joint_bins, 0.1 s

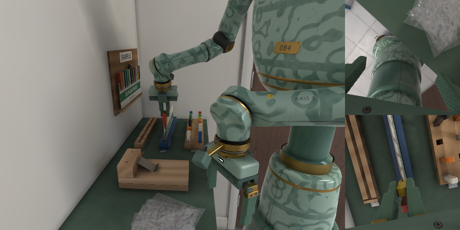R joints -12 36 -5 95 56 -106 -19, 247 -451 963, -12 -22 -97, -87 50 0, 13. L joints 8 0 -46 77 35 -98 75, 283 27 914, 0 0 -100, 0 -100 0, 110. Torso joints 618. Base. Camera 535 325 1245, -36 -87 -33, -92 39 -2

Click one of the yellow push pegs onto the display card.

129 128 127 126 127 130 127 1 128 128 128 128 128 128 128 255 128 128 128 128
